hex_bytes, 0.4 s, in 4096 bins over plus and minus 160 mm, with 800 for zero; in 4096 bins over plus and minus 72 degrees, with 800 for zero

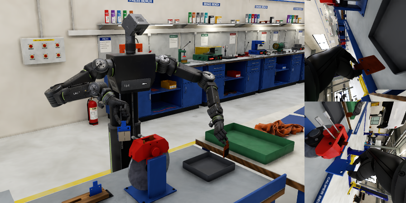R -132 393 1158, 16 68 -71, 98 0 22, 9, tips 15 24 104, 14 53 105, 5 38 53, -8 35 47, -18 35 43. L 388 596 1390, 57 68 -46, 63 0 78, 9, tips 14 -24 104, 13 -53 105, 6 -37 53, -9 -35 47, -18 -35 43. Base. Camera 1526, 0 25 97, 100 2 0

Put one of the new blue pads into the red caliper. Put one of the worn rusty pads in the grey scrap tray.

895BD37A36D791C6C4FFF8008008008008008008008008008008008008008008008008027FB800800800FFF800800800800800800800800800800800800800800800800800800
